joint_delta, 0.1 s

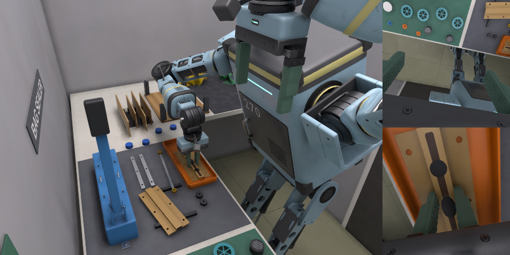R joints 86 44 -101 136 59 -85 4, 279 -157 841, 0 -1 -100, 100 3 0, 23. L joints 170 52 -105 100 134 -115 54, 334 289 1344, 0 0 -100, 0 -100 0, 110. Torso joints 465. Base. Camera 592 634 1529, -31 -79 -53, -93 37 -1

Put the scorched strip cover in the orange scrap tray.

R499500499500498501500515 L501500500499500499500500 B500500500
